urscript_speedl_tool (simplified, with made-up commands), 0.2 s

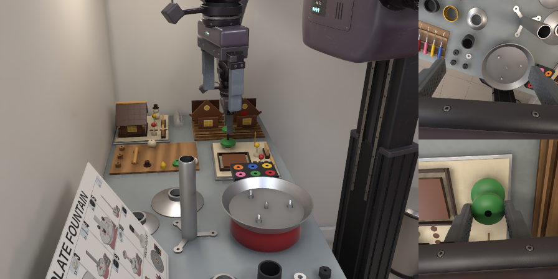R 64 576 1292, 0 100 -1, -10 1 100, 41. L 20 239 688, 0 100 0, -36 0 93, 110. Base. Camera 665, 0 43 90, 100 0 0

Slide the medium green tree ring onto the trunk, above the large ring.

right: speedl(in_tool([0.000, 0.002, 0.030, 0.00, 0.00, 0.00]), a=5)
right: rq_move(166)
left: speedl(in_tool([0.000, 0.000, 0.000, 0.00, 0.00, 0.00]), a=5)
left: rq_move(0)
set_base([0.000, 0.000, 0.00])
